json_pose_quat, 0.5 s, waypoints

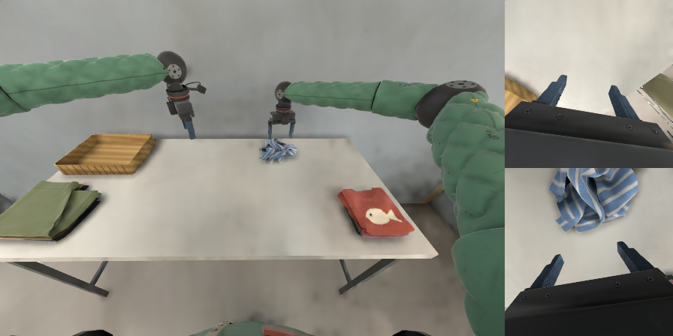R 899 -142 971, -7 -1 -100, 20 -98 0, 100. L 720 243 1102, 0 0 -100, -86 -50 0, 79. Base. Head 0 42. Camera 149 2 1432, 74 0 -68, 0 -100 0
{"right": {"position": [0.899, -0.142, 0.971], "rotation": [0.002, 0.994, 0.101, -0.035], "gripper": 0.100}, "left": {"position": [0.720, 0.243, 1.102], "rotation": [0.002, 0.867, -0.499, 0.000], "gripper": 0.079}, "base": [0.000, 0.000, 0.000], "head": [0.001, 0.732]}

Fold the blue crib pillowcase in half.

{"right": {"position": [0.907, -0.142, 0.967], "rotation": [0.002, 0.996, 0.087, -0.034]}, "left": {"position": [0.719, 0.243, 1.103]}, "head": [0.001, 0.734]}
